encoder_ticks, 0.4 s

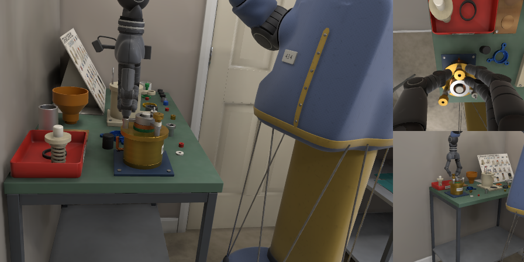R joints 129 17 -128 109 -55 28 -69, 713 -30 159, -1 0 -100, -39 -92 1, 28, tips 0 -26 177, 15 24 179, -15 25 178. Torso joints 626. Camera 1015 742 400, -53 -78 -33, -85 52 13
3518,2237,592,3286,1422,2366,1262,28,0,-26,177,15,24,179,-15,25,178,626

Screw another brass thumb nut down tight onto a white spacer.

3558,2209,532,3294,1495,2386,763,28,0,-26,176,15,24,178,-15,25,178,626
